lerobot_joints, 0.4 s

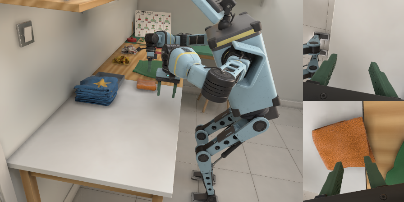R joints 96 39 -66 96 86 -88 45, 528 -153 94, -5 30 -95, 13 -94 -31, 40. L joints 127 74 -91 132 96 -94 -32, 375 317 172, 0 0 -100, 100 -1 0, 61. Torso joints 372. Base. Camera 334 1334 691, 9 -87 -49, -98 -15 9
{"right_j1.pos": 96.4, "right_j2.pos": 38.7, "right_j3.pos": -66.1, "right_j4.pos": 96.4, "right_j5.pos": 85.6, "right_j6.pos": -88.0, "right_j7.pos": 45.2, "right_grip.pos": 36, "left_j1.pos": 127.5, "left_j2.pos": 73.7, "left_j3.pos": -91.1, "left_j4.pos": 132.4, "left_j5.pos": 96.1, "left_j6.pos": -93.6, "left_j7.pos": -31.5, "left_grip.pos": 55, "t1.pos": 372.2, "forward.pos": 0.0, "left.pos": 0.0, "turn_left.pos": 0.0}

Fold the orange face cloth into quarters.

{"right_j1.pos": 96.0, "right_j2.pos": 37.0, "right_j3.pos": -72.4, "right_j4.pos": 96.6, "right_j5.pos": 77.7, "right_j6.pos": -87.7, "right_j7.pos": 50.2, "right_grip.pos": 37, "left_j1.pos": 127.6, "left_j2.pos": 73.7, "left_j3.pos": -91.0, "left_j4.pos": 132.4, "left_j5.pos": 96.2, "left_j6.pos": -93.7, "left_j7.pos": -31.5, "left_grip.pos": 55, "t1.pos": 371.2, "forward.pos": 0.0, "left.pos": 0.2, "turn_left.pos": 0.0}
